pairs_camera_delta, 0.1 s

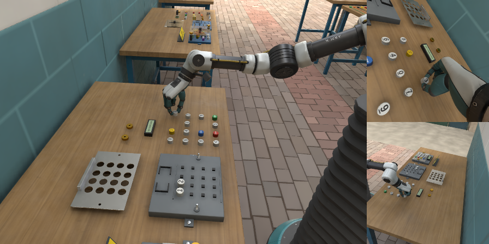R -36 -43 1064, -2 82 57, -86 28 -43, 7, tips 15 30 124, 16 60 125, 6 44 70, -10 41 62, -21 39 56. Base. Camera 608, 2 -82 -58

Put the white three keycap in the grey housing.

position x=+3 y=-10 z=-34 grip=-7 thumb thumb_x=+1 thumb_y=+11 thumb_z=-3 index index_x=+1 index_y=-10 index_z=-3 middle middle_x=+0 middle_y=+0 middle_z=-3 ring ring_x=+0 ring_y=+0 ring_z=-3 little little_x=+0 little_y=+1 little_z=-1 | base forward=+0 left=+0 turn_left=+0.0
